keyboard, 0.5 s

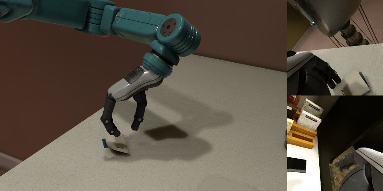R -300 256 276, 0 100 0, 39 0 -92, 96, tips 15 -12 123, 21 106 124, 4 106 125. L -28 415 734, -1 100 -1, 91 2 41, 29, tips 15 -25 124, 21 -69 125, 4 -69 125. Camera 470, 1 42 91, 100 -3 0

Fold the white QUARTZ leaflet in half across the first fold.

L> a4 r1 w2 i1 q29 z7 thumb 0 3 0 index 0 -2 0 middle 0 -2 0
